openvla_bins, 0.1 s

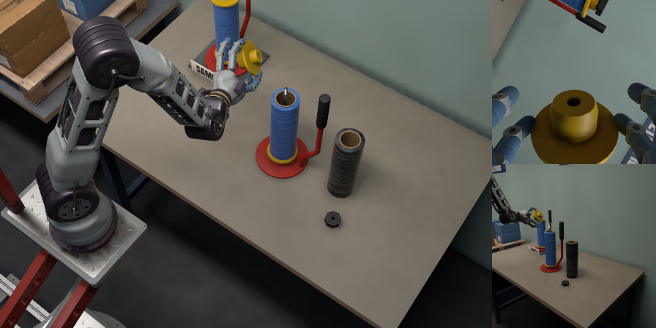R -5 -273 1699, 38 -71 60, -43 -70 -56, 111, tips 18 -64 147, 18 63 147, -18 51 149, -18 -51 148. Camera 2403, -2 -54 -84

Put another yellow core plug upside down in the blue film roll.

136 128 118 123 154 117 225 128 128 128 128 128 128 128 128 128 128 128 128
